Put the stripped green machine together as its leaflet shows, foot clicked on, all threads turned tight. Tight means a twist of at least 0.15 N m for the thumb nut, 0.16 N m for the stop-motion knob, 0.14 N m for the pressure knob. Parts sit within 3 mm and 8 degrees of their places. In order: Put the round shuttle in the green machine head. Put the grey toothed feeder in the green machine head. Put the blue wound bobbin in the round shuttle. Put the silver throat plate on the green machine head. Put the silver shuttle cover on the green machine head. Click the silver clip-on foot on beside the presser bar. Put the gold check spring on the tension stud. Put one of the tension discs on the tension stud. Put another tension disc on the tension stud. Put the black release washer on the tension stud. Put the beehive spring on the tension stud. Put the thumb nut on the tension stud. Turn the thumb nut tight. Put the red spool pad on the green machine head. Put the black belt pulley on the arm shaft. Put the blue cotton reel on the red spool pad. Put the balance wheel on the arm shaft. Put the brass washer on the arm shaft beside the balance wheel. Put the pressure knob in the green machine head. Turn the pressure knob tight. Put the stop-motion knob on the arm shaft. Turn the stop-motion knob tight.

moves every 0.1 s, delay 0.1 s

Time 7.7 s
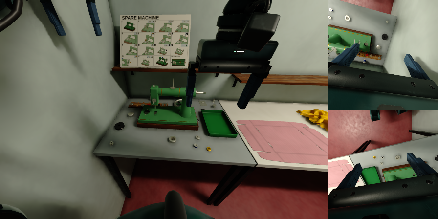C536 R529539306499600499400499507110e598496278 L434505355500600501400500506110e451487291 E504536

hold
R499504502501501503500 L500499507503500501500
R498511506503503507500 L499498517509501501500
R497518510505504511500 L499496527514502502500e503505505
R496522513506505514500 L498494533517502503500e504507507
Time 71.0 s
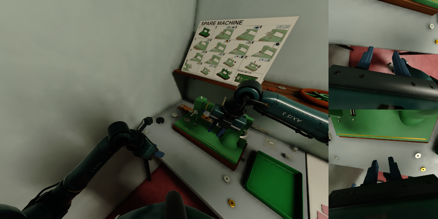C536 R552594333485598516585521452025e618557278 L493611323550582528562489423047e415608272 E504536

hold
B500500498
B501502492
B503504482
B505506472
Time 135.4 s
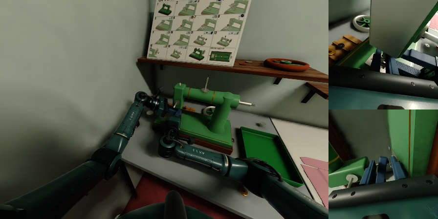C536 R519593363532510594497599490036e573594288 L521594369592539501501500400012e450592299 E504536

hold
R500499500
hold
hold
R500494498e502496503
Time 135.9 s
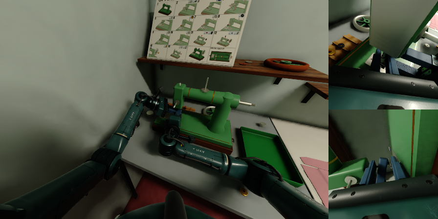C536 R519593365532510594497599490036e573593288 L521594369592539501501500400012e450592299 E504536

R500491498
R500492499
hold
hold
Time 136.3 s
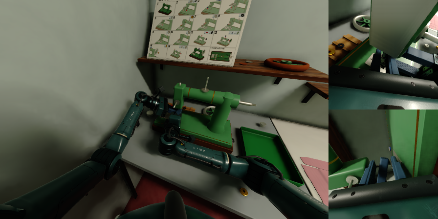C536 R519592364532511594497599489037e573592289 L521593369592539500501499400012e450592299 E504536

hold
R500498499
R500502499
R499502497
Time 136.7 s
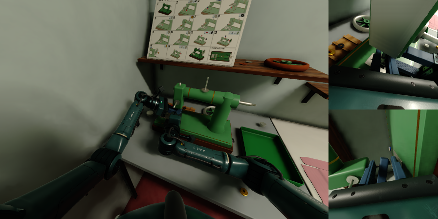C536 R519592365532511594497599489037e573592289 L521593369592539500501499400012e450592299 E504536

R498501494
R496500489
R495499485
R497499489
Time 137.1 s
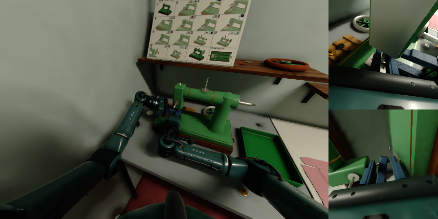C536 R518593362532510594497599490036e573593289 L520593369592539501501500400012e450592299 E504536

R499500495
hold
hold
hold
hold
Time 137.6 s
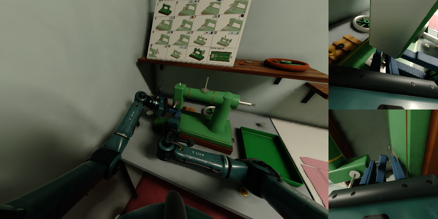C536 R518593360532510594497599490036e572594288 L521593369592539501501500400012e450592299 E504536

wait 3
L500500500e504501498
L500506500
L500507500
hold
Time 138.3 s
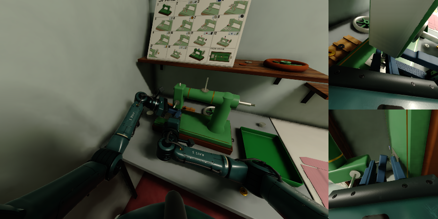C536 R518593360532510594497600490036e572594289 L521593370593537501501501400012e451593299 E504536

hold
hold
L500509500
L500510500
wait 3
L500505500
L499501499499500502510
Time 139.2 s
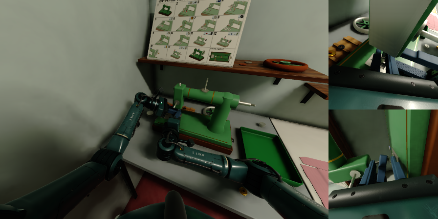C536 R518593360532510594497600490036e572594289 L521593370593536501501501400012e451593299 E504536

L500500499499500501506
L499503499
R500500500
hold
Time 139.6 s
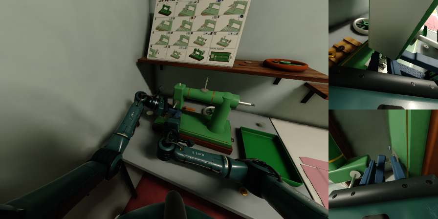C536 R518593360532510594497600490036e572594289 L521592370593537501501500400018e451592299 E504536

hold
hold
hold
hold
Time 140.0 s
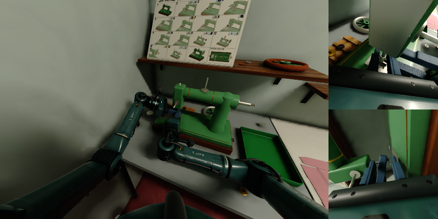C536 R518593360532510594497600490036e572594288 L520593370593537501501500400018e451593299 E504536

L487495500
L475491498500499501500
L469495486501494504500
L470502472501489506500e478533470
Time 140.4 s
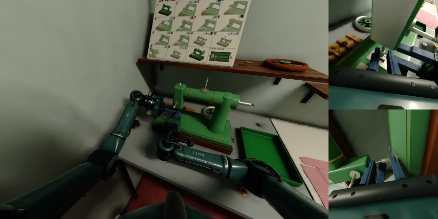C536 R518593360532510594497599490036e572594288 L514591369592538502502500400018e448593299 E504536

L473505462503487506500e479538459
L474504459506487504500e479536453
L475503457509489501500e480532448
L476503455511492499500e482528444
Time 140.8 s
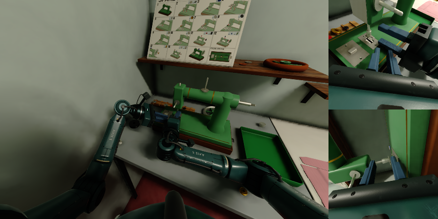C536 R518593360532510594497599490036e572594288 L502593353587544522521508402018e438608283 E504536

L477503455512494497500e483524441
L477504450510498495500e484519437
L477506446507502494500e484514436
L479504456505501493500e487507443
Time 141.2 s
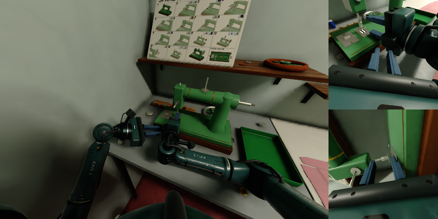C536 R518593359530510595498600491036e573595288 L493594334586535537531521407018e432618258 E504536

L483505468502500494500e492503456
R499500498 L488504476500500495500e496500466
R496499488 L494502486
R491497478499498500500
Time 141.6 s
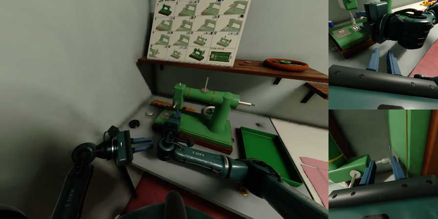C536 R518593360532510594497600491036e572594288 L486596321589527538533522408018e428620238 E504536

R482493476497493501500
R476489479494488501500e500497503
R475485481492485500500
R480481482492484500500
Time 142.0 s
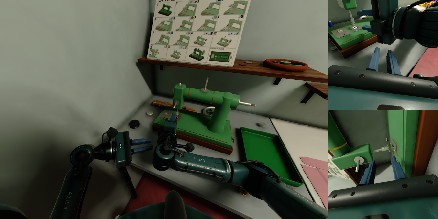C536 R510589350520516597498599484036e572595288 L486596321589527537532521408018e428620236 E504536

R488478485492484500500
R496476487492484499500
R505473492491485498500
R512472496491485498500
